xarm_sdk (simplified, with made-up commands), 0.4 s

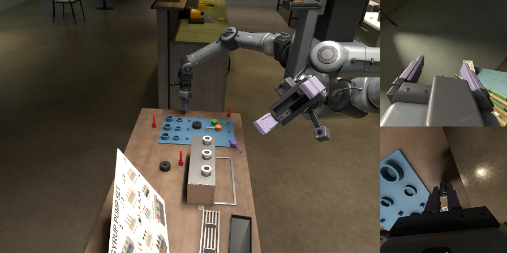R 419 -646 828, 0 0 -100, -46 -89 0, 21. L 434 585 1490, 64 74 22, 55 -25 -80, 94. Base. Camera 671 1030 1748, -14 -84 -53, -99 15 3
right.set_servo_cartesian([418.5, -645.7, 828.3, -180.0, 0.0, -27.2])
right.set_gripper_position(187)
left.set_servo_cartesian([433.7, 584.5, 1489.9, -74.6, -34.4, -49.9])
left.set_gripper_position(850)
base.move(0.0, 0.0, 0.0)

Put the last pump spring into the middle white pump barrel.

right.set_servo_cartesian([417.9, -629.1, 860.7, -180.0, 0.0, -27.3])
right.set_gripper_position(142)
base.move(0.0, -0.1, 0.0)
